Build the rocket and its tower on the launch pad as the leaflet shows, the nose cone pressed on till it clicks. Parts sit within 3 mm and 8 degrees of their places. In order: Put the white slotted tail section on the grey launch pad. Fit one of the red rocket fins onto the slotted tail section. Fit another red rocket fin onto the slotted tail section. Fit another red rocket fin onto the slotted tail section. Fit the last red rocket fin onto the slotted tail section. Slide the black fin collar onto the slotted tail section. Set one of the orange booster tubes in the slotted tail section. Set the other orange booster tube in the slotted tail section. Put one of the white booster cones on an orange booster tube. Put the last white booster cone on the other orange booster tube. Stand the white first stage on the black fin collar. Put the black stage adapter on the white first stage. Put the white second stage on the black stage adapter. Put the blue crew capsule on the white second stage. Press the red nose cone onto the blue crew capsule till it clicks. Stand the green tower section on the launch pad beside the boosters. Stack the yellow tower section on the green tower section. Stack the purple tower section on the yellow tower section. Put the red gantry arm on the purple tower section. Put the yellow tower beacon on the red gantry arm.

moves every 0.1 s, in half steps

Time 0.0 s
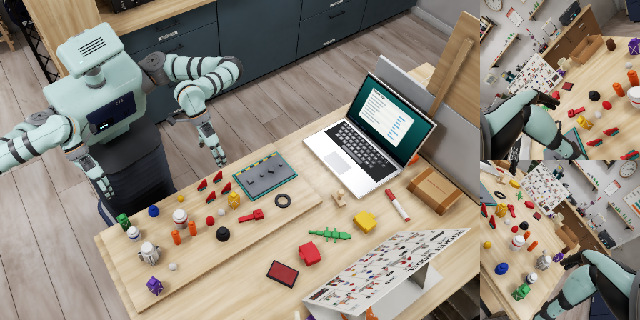C553 R390750416500600500565500424081t513490603i518589604m503590605e307722407 L471751444500600500434500575081t513510603i518411604m503410605e484733525

R499496501 L500496503
R499492504 L499492504e497490500
R497478506e500484503 L496478504e493466510
R497464506499500499500e497468506 L496462504499500499500e489446514
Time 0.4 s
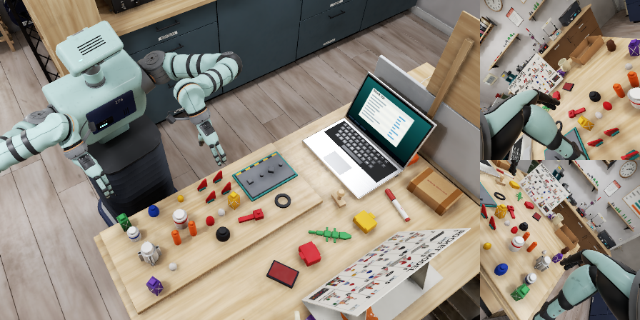C553 R390747416500600500565500424081t513490603i518589604m503590605e306720407 L471748444500600500434500575081t513510603i518411604m503410605e483730527

R497452506e497454508 L496448507e484436516
R496444504e497450511 L496442507e483434511
R497448503e499456510 L499448504e484444507
R501458501e501462507 L501458499e487456504
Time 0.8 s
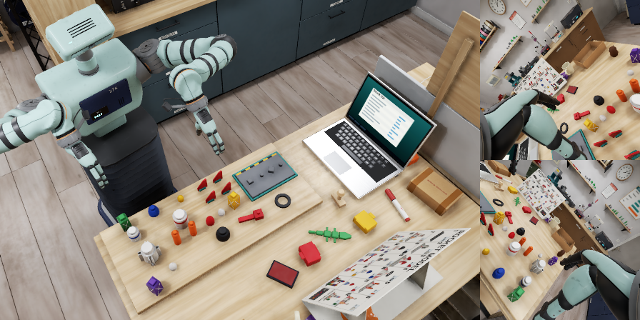C553 R389736417501600500565500424081t513490603i518589604m503590605e305710410 L470736445501600500434501575081t513510603i518411604m503410605e480715530

R503464500e500464506 L501466499e490462504
R500464500e499464504 L500466500e490462504
R499460501e497460506 L500460503e490458504
R499456501e499454507 L499456504e490454504
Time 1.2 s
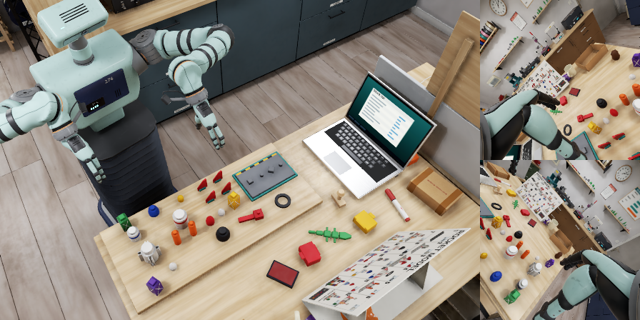C553 R390727416501600500565500424081t513490603i518589604m503590605e305701411 L470728444500600500434500575081t513510603i518411604m503410605e477705531

R500456503e500454508 L499456501e489454503
R500460503e500460506 L500462500e490458501
R501470499e500464503 L503472500e493464501
R501482499e500472503 L503482500e496472501
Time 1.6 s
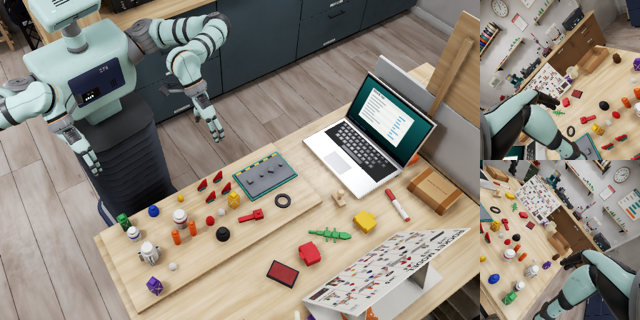C553 R390720416500600500565500424081t513490603i518589604m503590605e304691413 L471720444500600500434500575081t513510603i518411604m503410605e475695532

R500494500500500500500 L500494500e497486500
Le499498499
hold
L500494503
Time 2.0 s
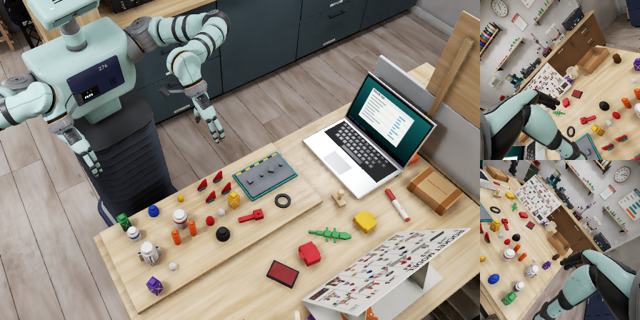C553 R390720416500600500566500424081t513490603i518589604m503590605e304690413 L471721443500600500434500575081t513510603i518411604m503410605e475693532

hold
L500494511
L506492523
L516490544
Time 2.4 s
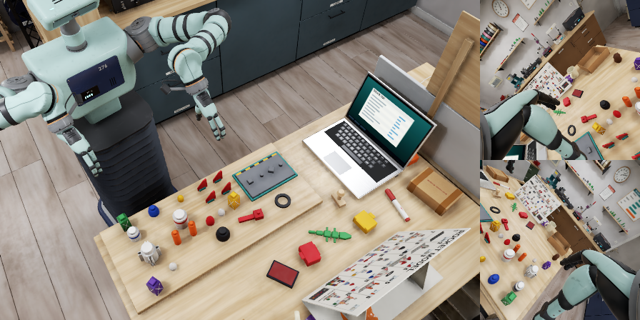C553 R390720416500600500565500424081t513490603i518589604m503590605e304690413 L472720447501600500434501575081t513510603i518411604m503410605e476693534

L527486575
L537484599501500501500
L544482614
L547480623
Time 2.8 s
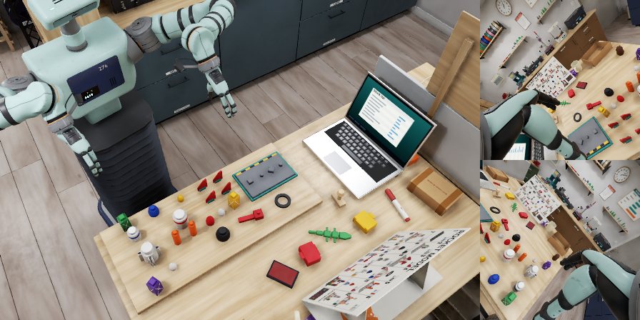C553 R390720416500600500566500424081t513490603i518589604m503590605e304690413 L480717469500600499434501575081t513510603i518411604m503410605e479693554

L548480624
L546480619
L541480612
L534482593
